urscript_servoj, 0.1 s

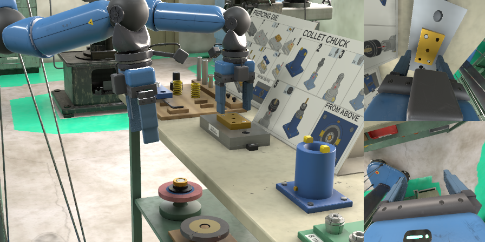R joints 8 19 88 1 -100 132, 574 -284 139, 13 -1 -99, 64 -76 9, 94. L joints -1 28 62 0 -89 -42, 599 202 64, 0 0 -100, -69 -73 0, 67. Torso joints 830. Base. Camera 1061 -1270 489, -37 88 -29, 92 38 0
servoj([0.1406, 0.3402, 1.5292, 0.0100, -1.7432, 2.2990]) # right
rq_move(0) # right
servoj([-0.0252, 0.4816, 1.0770, -0.0015, -1.5562, -0.7345]) # left
rq_move(74) # left
set_torso([0.830])
set_base([0.000, 0.000, 0.0000])

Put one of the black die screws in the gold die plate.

servoj([0.1394, 0.3407, 1.5292, 0.0092, -1.7436, 2.3001]) # right
servoj([0.0624, 0.4318, 1.1956, -0.0019, -1.6263, -0.5605]) # left
rq_move(174) # left
